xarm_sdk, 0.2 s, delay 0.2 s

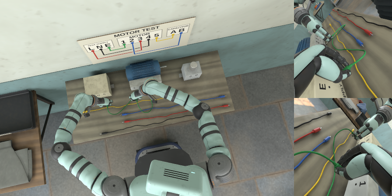R 504 73 67, 1 0 -100, 0 100 0, 6, tips 13 32 103, 17 50 105, 4 51 105. L 502 254 66, -1 0 -100, -1 100 0, 7, tips 13 -31 103, 18 -50 105, 3 -51 104. Base. Camera 196 33 1485, 21 -1 -98, -20 -98 -3
right.set_servo_cartesian([503.9, 73.0, 66.8, 179.9, 0.4, 180.0])
right.set_gripper_position(61)
right.move_thumb(12.8, 32.3, 103.3)
right.move_index(17.4, 50.1, 104.5)
right.move_middle(4.0, 51.3, 104.8)
left.set_servo_cartesian([502.1, 253.7, 66.0, 179.8, -0.5, -179.7])
left.set_gripper_position(70)
left.move_thumb(12.9, -31.1, 103.0)
left.move_index(17.8, -50.1, 104.7)
left.move_middle(3.3, -50.7, 104.2)
base.move(0.0, 0.0, 0.0)

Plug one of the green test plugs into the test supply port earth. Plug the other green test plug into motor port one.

right.set_servo_cartesian([523.4, 71.6, 68.6, 180.1, 1.0, 178.2])
right.set_gripper_position(0)
right.move_thumb(14.2, 46.0, 98.0)
right.move_index(17.3, 41.3, 101.6)
right.move_middle(3.5, 47.4, 103.1)
left.set_servo_cartesian([521.4, 256.1, 66.1, 179.8, -1.1, -178.8])
left.set_gripper_position(0)
left.move_thumb(14.0, -42.7, 98.4)
left.move_index(16.8, -41.0, 100.7)
left.move_middle(3.5, -46.4, 102.6)
base.move(0.0, -0.1, 0.0)
